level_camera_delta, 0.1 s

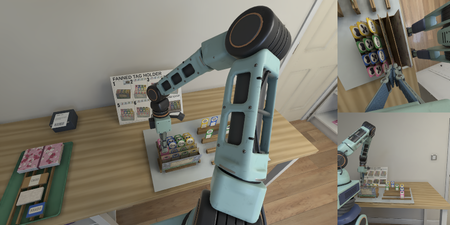R -21 636 408, 6 97 -23, 25 -23 -94, 0. Base. Head -15 45. Camera 784, 0 71 71, 100 0 0

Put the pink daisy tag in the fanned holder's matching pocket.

R500502500500500500514 E501500
